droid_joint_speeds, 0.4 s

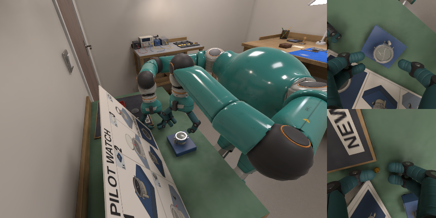R joints 102 53 -59 102 92 -91 -94, 497 -69 1, -3 15 -99, -97 24 7, 20, tips 0 -19 130, 12 18 131, -12 18 130. L joints 116 52 -61 112 -78 102 -151, 430 61 91, 0 1 -100, -51 86 1, 56, tips 0 37 135, 12 -36 136, -12 -36 136. Torso joints 372. Base. Camera 622 446 479, -26 -78 -57, -93 35 -5

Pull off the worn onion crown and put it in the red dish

[0.10, -0.07, -0.10, 0.12, -0.09, -0.15, 0.16, 0.84, 0.000, 0.000, 0.000, 0.000, 0.000, 0.000, 0.000, 0.000, 0.000, 0.00, 0.00, 0.00, 0.00, 0.00, 0.00, 0.00, 0.55, 0.000, 0.000, 0.000, 0.000, 0.000, 0.000, 0.000, 0.000, 0.000, 0.000, 0.000, 0.000, 0.000]
